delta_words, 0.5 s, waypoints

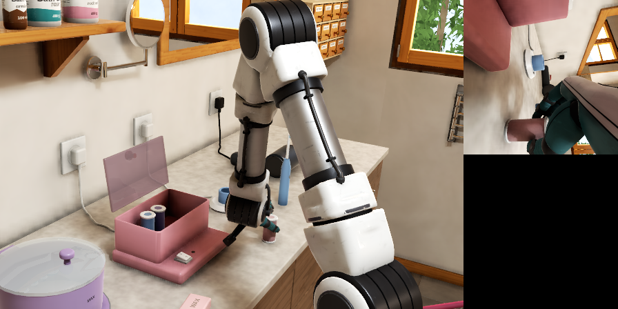R 125 575 1200, 61 65 45, -41 -22 88, 28, tips 15 21 125, 24 62 126, 6 64 126, -10 41 66. Camera 624, 2 32 95, 100 -6 0

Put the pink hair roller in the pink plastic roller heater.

R left 3 up 27 near 1 tipaway 0 close 19t501512498i499496498m500494497r500500495
